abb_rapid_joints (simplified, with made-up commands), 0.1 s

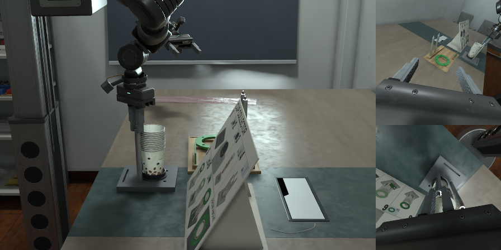R joints 70 47 -124 134 -60 -43 124, 255 -303 187, 0 0 -100, -71 71 0, 15. L joints 53 74 -109 101 16 33 -127, 427 324 284, 40 -86 -31, -91 -42 2, 88. Torso joints 935. Base. Camera 352 -1556 625, 4 94 -33, 100 -4 -1
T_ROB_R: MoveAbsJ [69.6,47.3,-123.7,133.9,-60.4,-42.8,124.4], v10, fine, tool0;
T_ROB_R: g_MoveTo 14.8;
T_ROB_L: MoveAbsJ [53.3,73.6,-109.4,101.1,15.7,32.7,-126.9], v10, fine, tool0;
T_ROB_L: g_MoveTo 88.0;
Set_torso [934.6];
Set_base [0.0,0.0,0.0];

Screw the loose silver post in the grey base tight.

T_ROB_R: MoveAbsJ [69.3,47.2,-123.1,133.9,-61.0,-42.7,154.3], v30, fine, tool0;
T_ROB_R: g_MoveTo 0.0;
T_ROB_L: MoveAbsJ [53.3,73.6,-109.4,101.0,15.7,32.7,-126.9], v10, fine, tool0;
